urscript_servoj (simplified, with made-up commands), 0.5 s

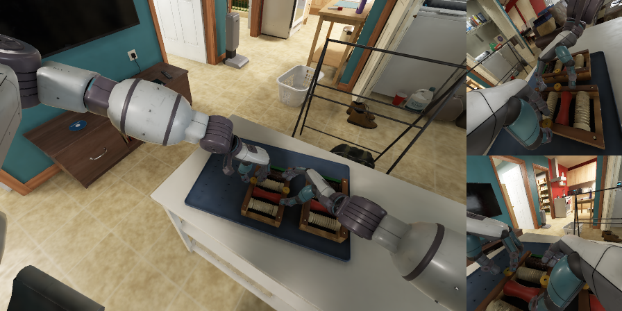R joints 63 53 -78 118 19 -29 95, 587 -14 857, -1 68 -74, 99 11 8, 82, tips 24 7 154, 33 110 155, 10 110 154. L joints 107 53 -117 120 51 -33 35, 580 110 873, -1 0 -100, -64 77 0, 25, tips 21 -35 153, 34 -82 155, 9 -81 155. Torso joints 506. Camera 169 28 1472, 61 23 -76, 36 -93 0
right: servoj([1.0977, 0.9246, -1.3592, 2.0626, 0.3265, -0.5085, 1.6577])
right: rq_move(79)
right: set_thumb([0.024, 0.007, 0.154])
right: set_index([0.033, 0.110, 0.155])
right: set_middle([0.010, 0.110, 0.154])
left: servoj([1.8653, 0.9313, -2.0433, 2.0904, 0.8952, -0.5714, 0.6161])
left: rq_move(200)
left: set_thumb([0.021, -0.035, 0.153])
left: set_index([0.034, -0.082, 0.155])
left: set_middle([0.009, -0.081, 0.155])
set_torso([0.506])

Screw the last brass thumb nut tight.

right: servoj([1.0913, 0.9211, -1.3579, 2.0560, 0.3183, -0.5084, 1.6594])
right: set_thumb([0.021, 0.007, 0.153])
right: set_index([0.033, 0.109, 0.155])
right: set_middle([0.009, 0.109, 0.154])
left: servoj([1.6119, 0.8454, -1.7893, 2.2094, 0.4754, -1.3166, 1.6124])
left: set_thumb([0.021, -0.036, 0.153])
